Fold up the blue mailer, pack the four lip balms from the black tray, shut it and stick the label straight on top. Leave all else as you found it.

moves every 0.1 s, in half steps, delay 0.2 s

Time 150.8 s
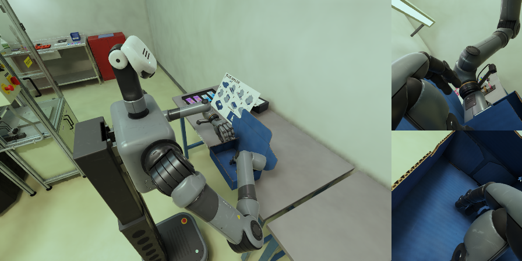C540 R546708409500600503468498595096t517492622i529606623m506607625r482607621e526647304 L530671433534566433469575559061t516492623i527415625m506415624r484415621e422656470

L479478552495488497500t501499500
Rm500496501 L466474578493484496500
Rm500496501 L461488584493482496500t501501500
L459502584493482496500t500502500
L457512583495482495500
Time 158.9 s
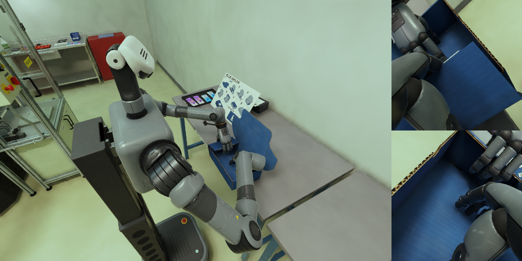C540 R546708409501600503467497595096t517492623i529606623m506607625r482607621e526647304 L528699446498599511461490592058t516498623i527420623m506426622r485422621e437646481

Rt501500500 Lr500505499
hold
Lr500501500
Lr500497501
hold
Lr500501500
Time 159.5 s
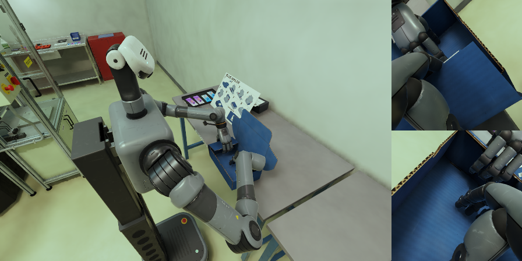C540 R546708409501600503467498595096t517492623i529606623m506607625r482607621e526647304 L528699446498599511461490592058t516498623i527420623m506427622r485423620e437646481

Lr500505499
hold
Lr500501500
Lr500497501
hold
Lr500501500
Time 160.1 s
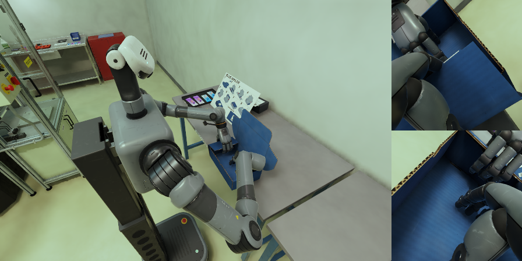C540 R546708409501600503467498595096t517492623i529606623m506607625r482607621e526647304 L528699446498599511461490592058t516498623i527420623m506427622r485423620e437646481

Lr500505500
hold
Rt502500500 Lr500500501
Lr500497500
hold
Lr500501499
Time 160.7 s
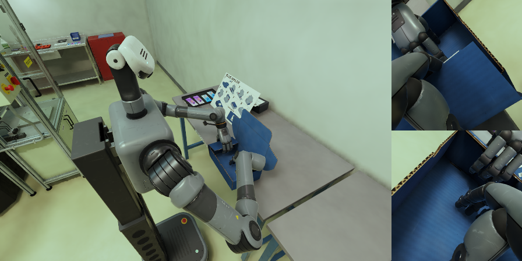C540 R546708409501600503467498594096t518492623i529606623m506607625r482607621e526647304 L528699446498599511461490592058t516498623i527420623m506426622r485422621e437646481

Lr500506499
Rt501500500
Lr500502500
Lr500497501
hold
hold
